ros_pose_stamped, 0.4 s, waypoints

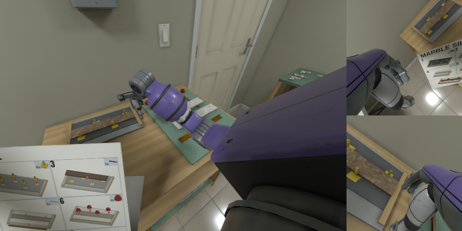R 589 -291 86, 1 0 -100, 96 -28 1, 74, tips 15 2 124, 24 91 126, 6 91 125, -10 40 66. L 559 293 423, -37 21 -91, -79 44 42, 30, tips 15 -24 125, 23 -69 125, 6 -69 125, -10 -40 66. Base. Head -49 41. Camera 154 -63 459, 50 -56 -66, -75 -66 0
right_pose: {position: {x: 0.5888, y: -0.2909, z: 0.0861}, orientation: {x: 0.800, y: 0.600, z: 0.005, w: 0.005}}
right_gripper: {position: 0.0742}
right_thumb: {thumb_x: 0.0151, thumb_y: 0.0022, thumb_z: 0.1245}
right_index: {index_x: 0.0241, index_y: 0.0913, index_z: 0.1255}
right_middle: {middle_x: 0.0065, middle_y: 0.0915, middle_z: 0.1250}
right_ring: {ring_x: -0.0099, ring_y: 0.0402, ring_z: 0.0659}
left_pose: {position: {x: 0.5587, y: 0.2925, z: 0.4231}, orientation: {x: 0.494, y: -0.842, z: -0.187, w: 0.111}}
left_gripper: {position: 0.0298}
left_thumb: {thumb_x: 0.0152, thumb_y: -0.0244, thumb_z: 0.1246}
left_index: {index_x: 0.0234, index_y: -0.0691, index_z: 0.1249}
left_middle: {middle_x: 0.0059, middle_y: -0.0692, middle_z: 0.1252}
left_ring: {ring_x: -0.0101, ring_y: -0.0402, ring_z: 0.0658}
base: {forward: 0.0000, left: 0.0000, turn_left: 0.000}
head: {pan: -0.847, tilt: 0.721}

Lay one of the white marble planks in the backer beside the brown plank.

right_pose: {position: {x: 0.4931, y: -0.4013, z: 0.0792}, orientation: {x: 0.792, y: 0.610, z: 0.003, w: 0.004}}
right_thumb: {thumb_x: 0.0152, thumb_y: 0.0019, thumb_z: 0.1244}
right_index: {index_x: 0.0240, index_y: 0.0915, index_z: 0.1255}
right_middle: {middle_x: 0.0064, middle_y: 0.0917, middle_z: 0.1250}
right_ring: {ring_x: -0.0099, ring_y: 0.0402, ring_z: 0.0660}
left_pose: {position: {x: 0.5586, y: 0.2925, z: 0.4235}, orientation: {x: 0.494, y: -0.842, z: -0.187, w: 0.110}}
left_gripper: {position: 0.0297}
left_thumb: {thumb_x: 0.0154, thumb_y: -0.0241, thumb_z: 0.1247}
left_middle: {middle_x: 0.0059, middle_y: -0.0694, middle_z: 0.1258}
left_ring: {ring_x: -0.0101, ring_y: -0.0402, ring_z: 0.0659}
head: {pan: -0.845, tilt: 0.721}
